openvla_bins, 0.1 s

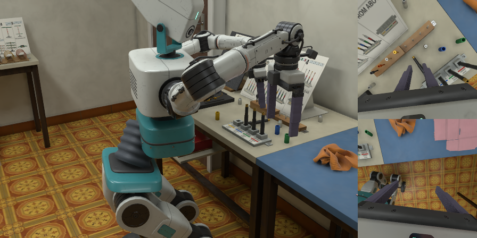R 298 11 1188, 2 92 38, 25 37 -90, 128. L 358 -68 1761, 16 91 37, -6 38 -92, 36. Base. Camera 718, -2 -92 -39

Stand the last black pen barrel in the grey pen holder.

128 128 128 128 128 128 255 132 134 131 125 105 138 72 128 128 128
